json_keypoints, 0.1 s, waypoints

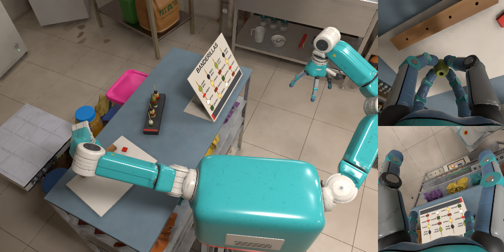R 439 -205 435, 0 0 -100, 0 100 0, 126, tips 0 -73 123, 72 0 123, 0 72 123, -72 0 123. L 233 705 109, 1 0 -100, 98 -21 1, 18, tips 0 15 123, 15 0 123, 0 -17 122, -17 0 123. Base. Camera -491 124 1313, 61 11 -78, 12 -99 -5
{"right": {"points": [439.3, -205.0, 554.9, 439.2, -277.8, 434.8, 439.2, -131.7, 435.0], "thumb": [0.0, -72.6, 123.2], "index": [72.4, 0.0, 123.3], "middle": [0.0, 72.4, 123.3], "ring": [-72.4, 0.0, 123.3]}, "left": {"points": [231.1, 705.4, 228.5, 251.3, 701.1, 108.8, 214.0, 709.1, 108.3], "thumb": [0.0, 14.9, 122.8], "index": [14.8, 0.0, 122.8], "middle": [0.0, -16.7, 122.5], "ring": [-16.8, 0.0, 122.9]}, "base": [0.0, 0.0, 0.000]}

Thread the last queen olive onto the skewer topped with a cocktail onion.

{"right": {"points": [439.9, -204.9, 555.2, 439.7, -277.9, 435.2, 439.8, -131.8, 435.2]}, "left": {"points": [291.8, 660.9, 246.5, 305.5, 657.3, 126.7, 281.8, 662.7, 126.3], "thumb": [0.0, 4.4, 117.4], "index": [-0.6, 0.0, 114.7], "middle": [0.0, -2.3, 115.1], "ring": [-1.2, 0.0, 115.4]}}
